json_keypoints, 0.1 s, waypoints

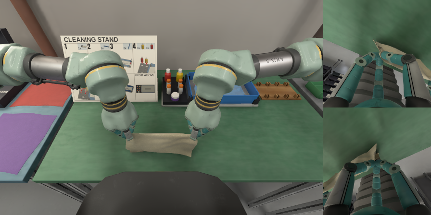R 356 -112 124, 0 -1 -100, -87 -50 0, 0, tips 0 -14 145, 6 -1 148, -4 0 147. L 352 112 123, 0 0 -100, 86 -51 0, 5, tips 0 20 144, 5 2 148, -4 5 147. Base. Head 0 48. Camera 105 0 537, 67 0 -75, 0 -100 0
{"right": {"points": [356.4, -111.1, 244.0, 364.9, -106.8, 124.0, 347.6, -116.8, 124.0], "thumb": [0.0, -13.7, 145.0], "index": [5.6, -0.9, 147.7], "middle": [-4.4, 0.3, 146.7]}, "left": {"points": [352.5, 112.3, 243.2, 362.9, 105.8, 123.1, 341.1, 118.6, 123.2], "thumb": [0.0, 19.8, 144.1], "index": [5.4, 2.4, 148.0], "middle": [-4.1, 4.8, 146.6]}, "base": [0.0, 0.0, 0.000], "head": [-0.001, 0.838]}

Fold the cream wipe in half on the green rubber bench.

{"right": {"points": [367.1, -111.8, 233.0, 381.2, -104.5, 113.0, 353.4, -120.4, 113.1], "thumb": [0.0, -1.9, 138.5], "index": [-18.6, -10.9, 130.6], "middle": [16.4, -9.4, 131.7]}, "left": {"points": [363.2, 112.4, 232.5, 380.7, 101.8, 112.5, 345.2, 122.6, 112.5], "thumb": [0.0, 13.5, 140.9], "index": [-19.0, 11.0, 131.5], "middle": [18.7, 10.9, 131.9]}, "base": [0.0, 0.7, 0.000], "head": [0.015, 0.838]}
